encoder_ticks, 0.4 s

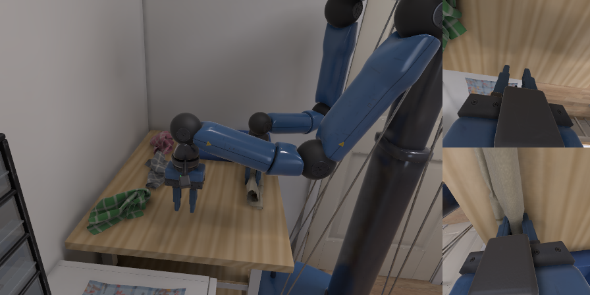R joints -32 -10 109 0 -98 -54, 329 -63 17, 1 0 -100, 100 -8 1, 27. L joints -3 18 88 0 -107 -93, 543 194 93, 0 0 -100, -99 10 0, 30. Torso joints 780. Base. Camera 480 828 583, -3 -90 -44, -100 0 6
1687,1929,3288,2044,931,1436,27,2018,2255,3054,2049,834,988,30,780,0,0,2048

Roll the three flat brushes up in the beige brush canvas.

1703,1948,3269,2048,928,1421,21,2018,2256,3053,2049,834,988,30,780,0,0,2048
